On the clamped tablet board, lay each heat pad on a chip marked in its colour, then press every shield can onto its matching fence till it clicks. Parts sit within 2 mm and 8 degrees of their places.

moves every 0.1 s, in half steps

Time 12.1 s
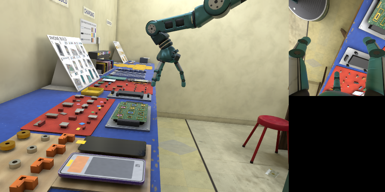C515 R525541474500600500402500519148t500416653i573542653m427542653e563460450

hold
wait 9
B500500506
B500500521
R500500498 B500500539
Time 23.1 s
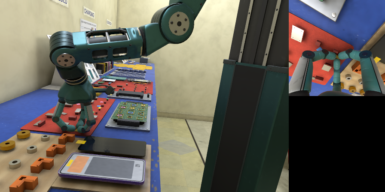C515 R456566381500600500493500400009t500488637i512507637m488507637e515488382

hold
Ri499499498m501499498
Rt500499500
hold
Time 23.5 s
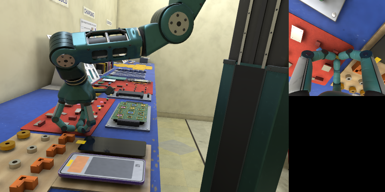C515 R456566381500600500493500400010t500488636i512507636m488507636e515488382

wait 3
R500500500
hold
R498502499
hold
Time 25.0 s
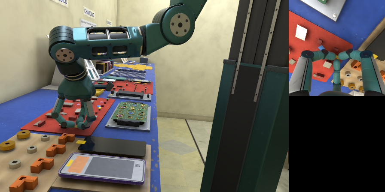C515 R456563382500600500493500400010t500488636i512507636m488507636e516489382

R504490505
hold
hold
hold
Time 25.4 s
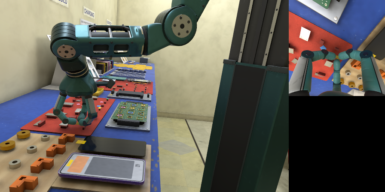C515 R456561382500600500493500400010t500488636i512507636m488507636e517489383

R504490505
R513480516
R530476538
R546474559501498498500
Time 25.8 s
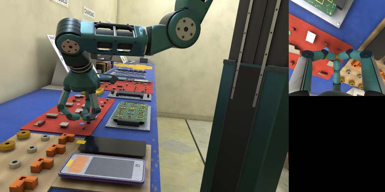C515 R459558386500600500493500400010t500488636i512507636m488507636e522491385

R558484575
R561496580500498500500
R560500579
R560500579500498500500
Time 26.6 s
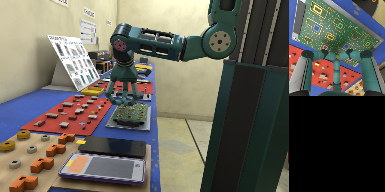C515 R486556420500600499496499400010t500487636i512507636m488507636e550496392

R539508549
R522506528
R508504513
hold
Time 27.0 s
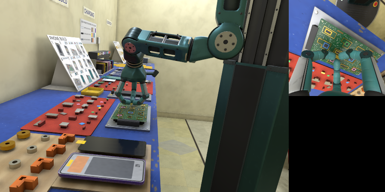C515 R492557428500600500496500400010t500487636i512507636m488507636e554496390

hold
hold
hold
hold
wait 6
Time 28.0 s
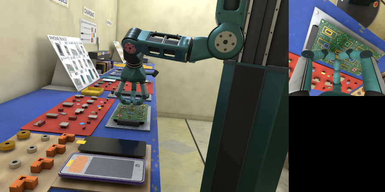C515 R491558428500600500496500400010t500487636i512507636m488507636e553496390

R504510501500498500500
R508518503
R506516502500498500500
R502510501
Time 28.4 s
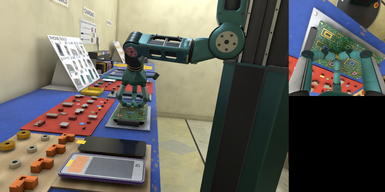C515 R492561428500600500498500400010t500487636i512507636m488507636e554496390

R500506500
hold
Rt500499500i499500500m501500500
Rt500497500i501501500m499501500
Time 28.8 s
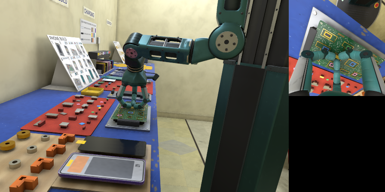C515 R492561428500600500498500400011t500487636i512507636m488507636e554496390

Rt500496501i503501501m497502501
hold
hold
Rt500499500
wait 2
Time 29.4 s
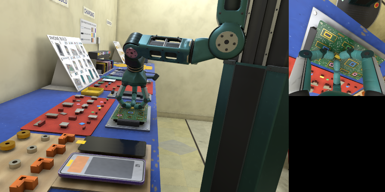C515 R492561428500600500498500400017t500483636i514508637m485508637e554496390

R500494500
R497486500
R480480501500490500500
R454476499500478500500
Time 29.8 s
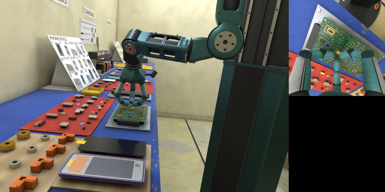C515 R489558428500600500503500400017t500483636i515508637m485509637e553496390

R422482499500464500500
R398494499500454500500
R391508499500450500500
R402520497500454500500
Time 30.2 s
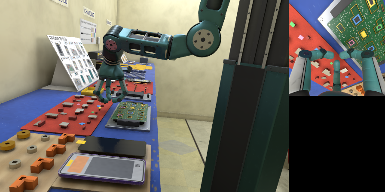C515 R468558428501600500536500407017t500483636i515508637m485509637e540495394

R432524499499468502500
R464520499499482502500
R486512500
R497504500500498503500
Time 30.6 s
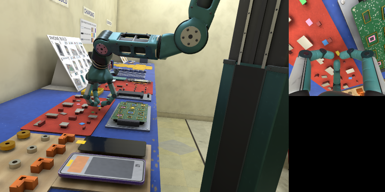C515 R460561428501600500547500412017t500483636i515508637m485509637e532494396

hold
hold
R503512500
R503520500
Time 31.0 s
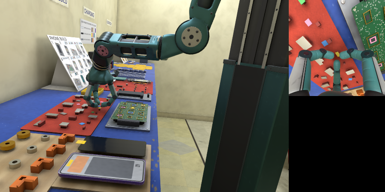C515 R461563428500600500547500412017t500483636i515508637m485509637e532494396

R502516501
hold
hold
R500500500t500503500i497498500m503498500
Rt500505500i495497500m505497500
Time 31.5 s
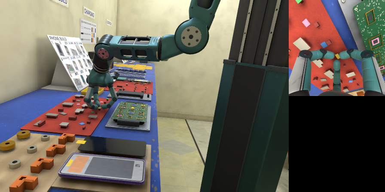C515 R461564428500600500547500412014t500484636i513508637m486508637e532494396

Rt500505500
Rt500504500i495497499m505497499
Rt500500499i498499499m502499499
Rt500501498i497499497m503498497
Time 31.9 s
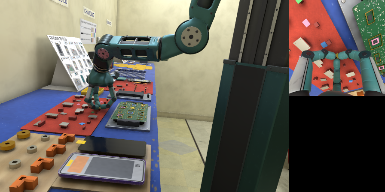C515 R461564428500600500547500412009t500487637i511506638m489506638e532494396

hold
hold
Rt500501500i497498499m502499499
hold
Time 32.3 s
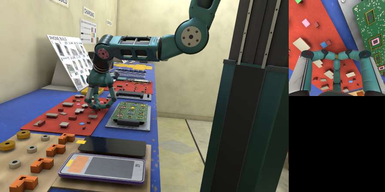C515 R461564428500600500547500412008t500487636i511506637m489506637e532494396

hold
R500494500
R500486500
R503480500
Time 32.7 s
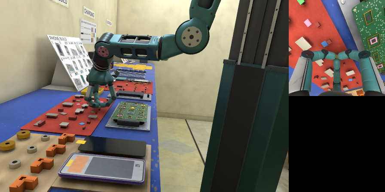C515 R461562428500600500547500412008t500487636i510506637m489506637e532494396

R507476500
R518474505
R536474511
R566482517
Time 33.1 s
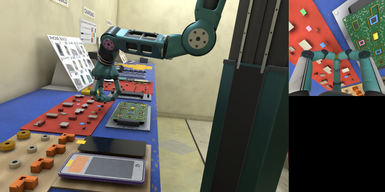C515 R467557430499600500547500412008t500487636i510506637m489506637e537495395

R592488523
R601494527
R601500527
R598506524
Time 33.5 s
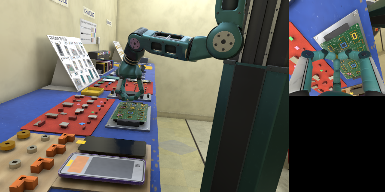C515 R489556436499600500547500412008t500487636i510506637m489506637e554496389

R587508522
R563508518
R538506512
R517504504
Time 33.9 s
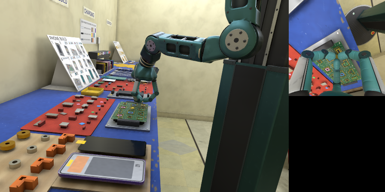C515 R501557439499600500547500412008t500487636i510506637m489506637e561494382

R504502501
hold
hold
R503510502500512500500
R507518507500522500500
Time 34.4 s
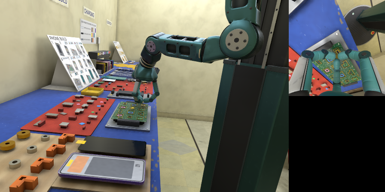C515 R501558439500600500546500411008t500487636i510506637m489506637e561494382

R505516506500516500500i497499498
R502510501
R500506500
Ri498499498m502499499
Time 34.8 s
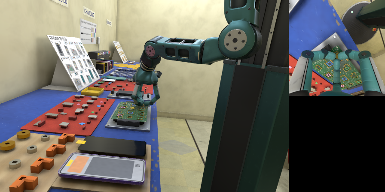C515 R502561440500600500538500407008t500487636i510506637m489506637e560494383

Ri499500500m501500500
Rt500499500i501500500m499500500
Rt500498500i501501500m499501500
Rt500497500i502501500m498501500
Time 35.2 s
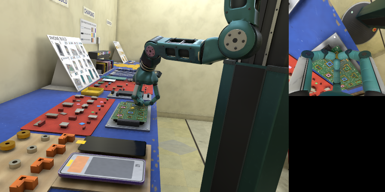C515 R502561440500600500538500407009t500487636i511506637m489507637e560494383

Rt500497500i503502500m497502500
Ri503502500m497502500
hold
hold
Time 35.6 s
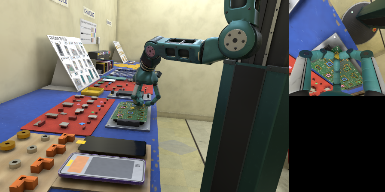C515 R502561440500600500538500407016t500484636i514508637m486508637e560494383

hold
R500494500
R500488500t500498500i503502500m498501500
R498490499500498500500t500493500i506504500m494503500
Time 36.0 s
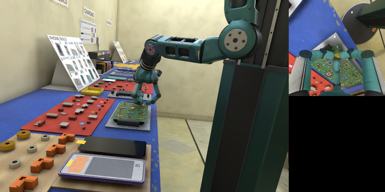C515 R502559440500600500538500408019t500483636i515509637m485509637e561494383

R494496498500494503500
R491500499499490504500
R491500499499486504500
R493500500499488504500
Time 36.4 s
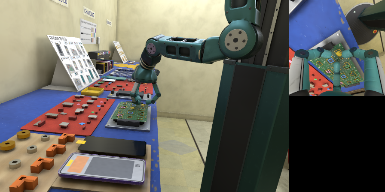C515 R501559439497600500544501410030t500477636i520512637m480512637e561494382

R496500499500494503500
R498500499502498501500
hold
hold
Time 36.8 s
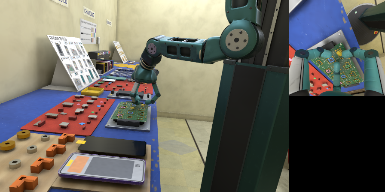C515 R500559439496600500547502412030t500477636i520512637m480512637e561494382

R499504502
R497508500
R498508499
R500506500
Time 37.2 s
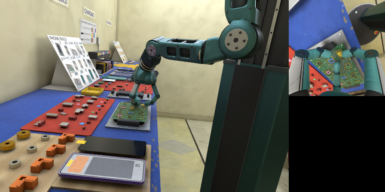C515 R500561439496600500547502412030t500477636i520512637m480512637e561494382

R500504500
R497502500
R496500499
R494502501
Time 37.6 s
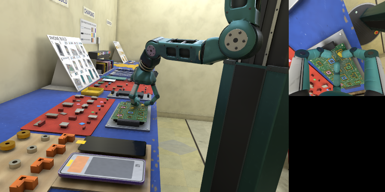C515 R499561439496600501547502412030t500477636i520512637m480512637e561494382

R494502501
hold
hold
hold
R498500499
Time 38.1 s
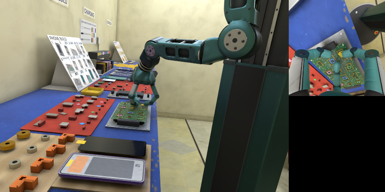C515 R499561439496600501547502412030t500477636i521512636m480512637e560494383

R500498500
R502494501
R504492501
R514492500501500496500
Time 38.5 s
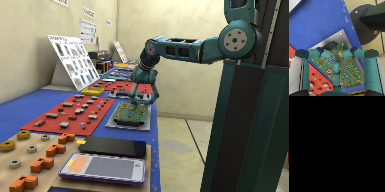C515 R499560439496600500547502412030t500477636i520512637m480512637e561494382

R524496500499500492500
R518498498
hold
R500500500501500498500
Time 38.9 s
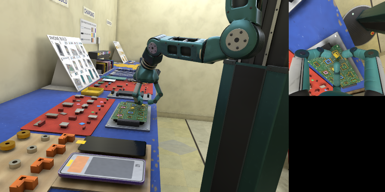C515 R503559439500600500547500412030t500477636i520512637m480512637e561494381

hold
hold
R487500501499500504500
R477500501500500510500
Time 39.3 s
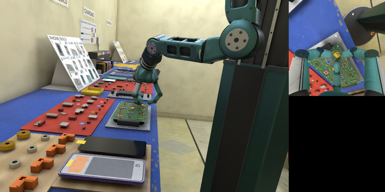C515 R501559439499600500547500412030t500477636i520512637m480512637e561494382

R483500500
hold
hold
hold
R500504500
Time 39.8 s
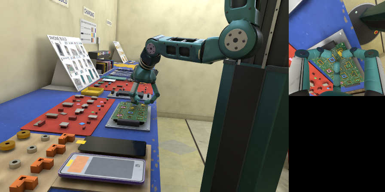C515 R499559439496600500547502412030t500477636i520512637m480512637e561494382

R498508499
R498508499
R500506500
R500504500
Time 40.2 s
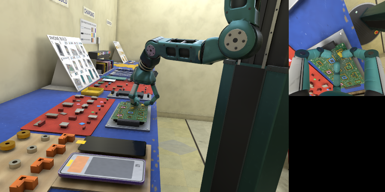C515 R499561439496600500547502412030t500477636i520512637m480512637e561494382

hold
R497502500
hold
R496500499
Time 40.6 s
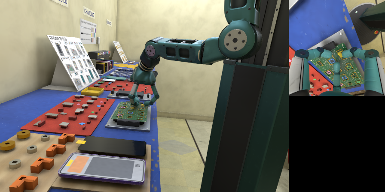C515 R499561439496600500547502412030t500477636i521512636m480512637e560494383

hold
R497502500
Ri499500500
R500500500
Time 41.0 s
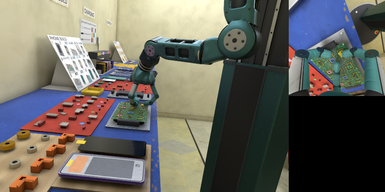C515 R498561439496600500547502412030t500477636i520512636m480512637e560494383

R503498500
R503494500
R504492501
R513494502501500496500
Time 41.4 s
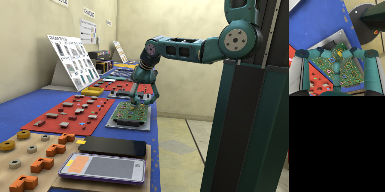C515 R499560439496600500547502412030t500477636i520511637m480512637e561494382

R523496502499500492500
R519498501
hold
R500500500501500498500
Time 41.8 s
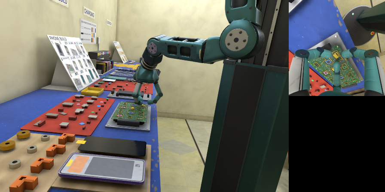C515 R503559439500600500547500412030t500477636i520511637m480512637e561494381

hold
hold
R491500499500500503500
R484500499500500507500
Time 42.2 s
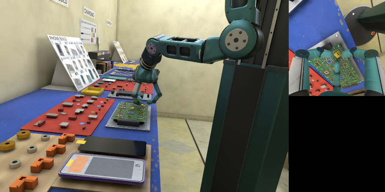C515 R501559439499600500547501412030t500477636i520511637m480512637e561494382

R483500500
R486500500499500504500
hold
hold
hold
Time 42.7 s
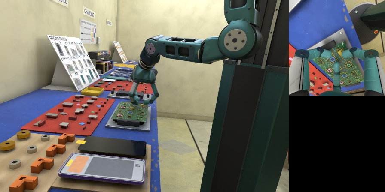C515 R499559439496600500547502412030t500477636i520511637m480512637e560494382

R500504500
R498508499
R498508499
R500506500
